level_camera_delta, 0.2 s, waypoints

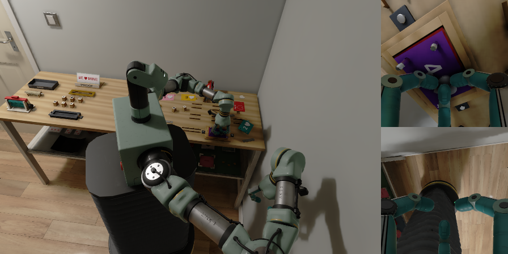R 307 759 414, 0 100 1, -68 1 -73, 36, tips 0 -26 133, 23 13 133, -23 13 133. L 228 980 981, 0 100 0, 10 0 99, 9, tips 0 18 132, 13 -11 131, -2 -1 124. Base. Camera 990, 3 69 72, 100 -5 0

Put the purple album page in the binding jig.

R501500500500500500501t500500500i500500500m500500500 L500500500500500500491t500489493i487512490m500500500 B500500500
